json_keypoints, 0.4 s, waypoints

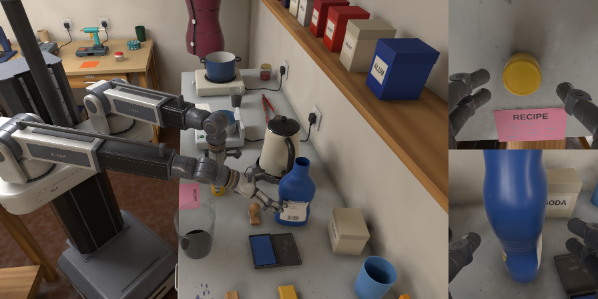R 763 262 132, 71 57 -40, 63 -78 0, 91, tips 0 -54 145, 12 54 146, -12 54 146. L 528 243 64, 0 0 -100, 63 -78 0, 69, tips 0 44 146, 12 -42 146, -12 -42 147. Camera 1040 -342 826, -50 60 -62, 78 63 -1
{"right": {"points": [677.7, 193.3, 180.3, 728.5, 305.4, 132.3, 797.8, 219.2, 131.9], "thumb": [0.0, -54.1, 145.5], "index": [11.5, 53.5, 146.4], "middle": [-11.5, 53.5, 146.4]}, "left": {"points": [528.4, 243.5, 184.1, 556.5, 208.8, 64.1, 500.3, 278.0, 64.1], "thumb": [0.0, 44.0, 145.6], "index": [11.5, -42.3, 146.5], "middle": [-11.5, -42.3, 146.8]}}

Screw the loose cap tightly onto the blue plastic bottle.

{"right": {"points": [714.5, 224.2, 159.6, 769.5, 330.6, 110.2, 830.6, 254.6, 110.7], "thumb": [0.0, -49.0, 145.5], "index": [11.5, 45.0, 146.4], "middle": [-11.5, 45.0, 146.4]}, "left": {"points": [528.5, 243.4, 148.2, 551.8, 214.8, 28.2, 505.4, 271.9, 28.1], "thumb": [0.0, 35.6, 145.6], "index": [11.5, -33.9, 146.5], "middle": [-11.5, -33.9, 146.8]}}
